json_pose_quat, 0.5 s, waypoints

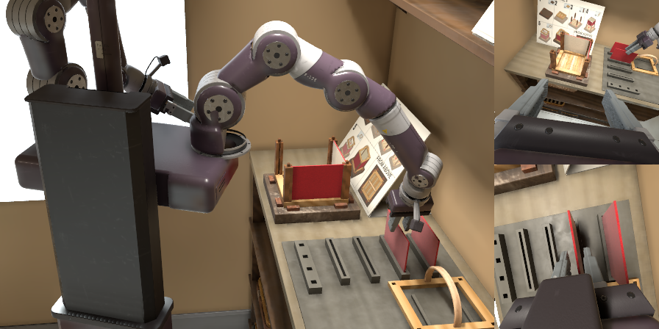R 247 -596 959, 40 15 -91, 34 -94 0, 26. L 335 -29 1170, 37 -75 -54, -90 -44 -1, 94. Base. Camera -1060 -523 1762, 87 21 -45, 24 -97 0
{"right": {"position": [0.247, -0.596, 0.959], "rotation": [0.039, -0.961, -0.168, -0.214], "gripper": 0.026}, "left": {"position": [0.335, -0.029, 1.170], "rotation": [0.250, 0.743, -0.468, 0.409], "gripper": 0.094}, "base": [0.000, 0.000, 0.000]}

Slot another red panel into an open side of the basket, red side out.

{"right": {"position": [0.253, -0.594, 0.946], "rotation": [0.037, -0.961, -0.168, -0.215]}, "left": {"rotation": [0.251, 0.742, -0.467, 0.409]}}
